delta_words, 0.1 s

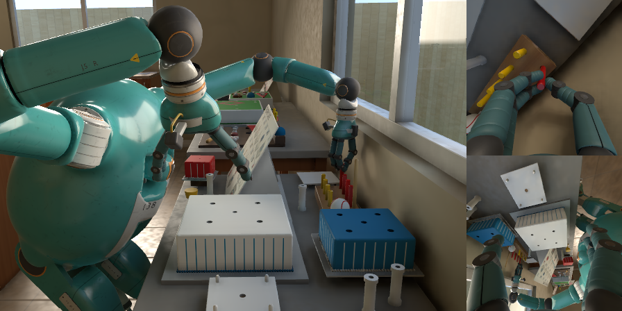R -56 200 659, 8 91 41, -98 0 20, 126, tips 0 -75 146, 12 74 147, -12 74 147. L 333 369 1242, 0 100 0, 82 1 58, 0, tips 0 9 145, 12 -9 146, -12 -8 146. Base. Camera 474, 0 26 97, 100 2 0

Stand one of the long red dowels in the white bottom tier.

R right 0m500500500 L left 1 up 33 near 4 open 1t500493497i500505498m500505498 B500500500
